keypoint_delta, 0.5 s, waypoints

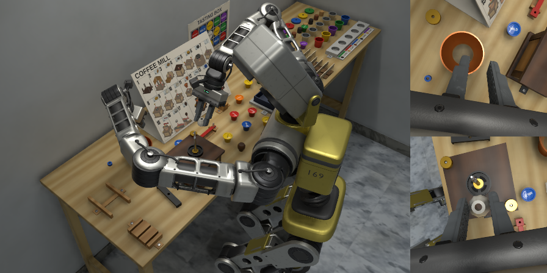R -12 917 1016, -29 89 -35, -77 0 63, 28. L -232 943 1029, 19 89 42, 92 -1 -40, 25. Base. Camera 1140, 0 70 71, 100 0 0

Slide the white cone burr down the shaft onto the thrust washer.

R494493487479500516521500482 L487512509499502498500501500 B500500500
